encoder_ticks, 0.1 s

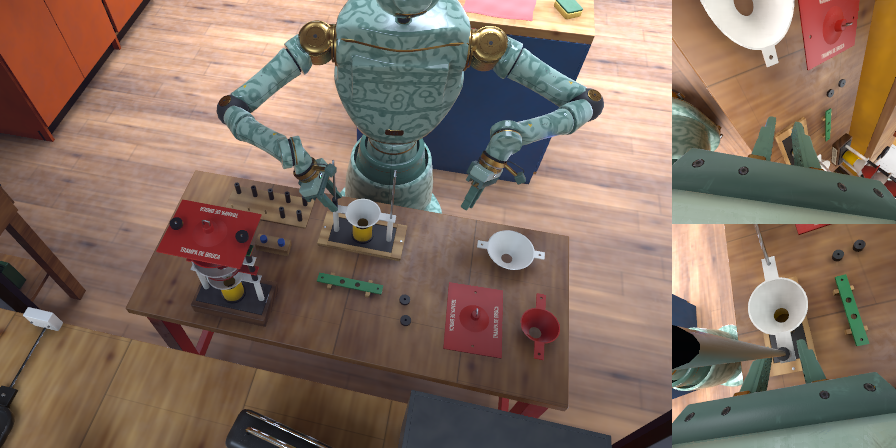R joints 70 52 -57 111 -116 89 -57, 501 -160 155, 8 52 -85, 99 -15 0, 36. L joints 68 66 -60 131 88 -79 -44, 481 210 152, 42 -33 -84, 66 -53 54, 24. Torso joints 237. Base. Camera 1405 -39 1365, -56 -8 -82, -9 100 -3
2848,2637,1403,3307,725,3065,1401,36,2816,2799,1361,3539,3045,1151,1549,24,237,0,0,2048

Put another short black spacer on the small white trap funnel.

2850,2640,1404,3307,727,3067,1399,36,2817,2799,1361,3539,3045,1151,1549,24,237,0,0,2048
